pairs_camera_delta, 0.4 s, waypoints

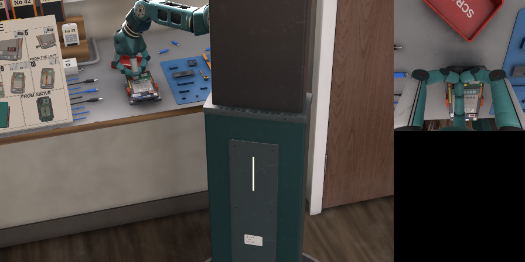R -191 -167 2000, 6 80 60, 96 12 -26, 4, tips 0 -9 136, 9 5 137, -10 6 137. Base. Camera 979, -5 -83 -55

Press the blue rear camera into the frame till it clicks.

position x=+2 y=+3 z=+2 rotation rx=-0.8 ry=+0.1 rz=-0.2 grip=-4 thumb thumb_x=+0 thumb_y=+13 thumb_z=-10 index index_x=-20 index_y=-10 index_z=-18 middle middle_x=+20 middle_y=-10 middle_z=-17 | base forward=+0 left=+0 turn_left=+0.0
